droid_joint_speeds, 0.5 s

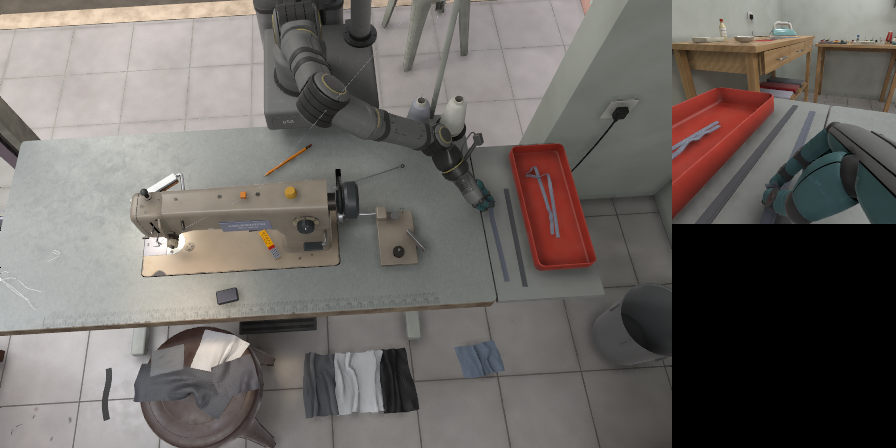R joints -5 75 55 103 23 -46 -11, 412 445 783, 1 71 -71, 100 -1 1, 0, tips 13 32 104, 14 46 105, 5 37 57. Torso joints 517. Base. Camera 990 57 1942, -43 0 -91, 6 100 -2

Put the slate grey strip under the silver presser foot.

[0.07, -0.29, 0.14, 0.06, 0.32, 0.08, -0.19, 1.00, 0.000, 0.000, 0.000, 0.000, 0.000, 0.000, 0.000, 0.000, 0.000, 0.000, 0.000, 0.000, 0.000]
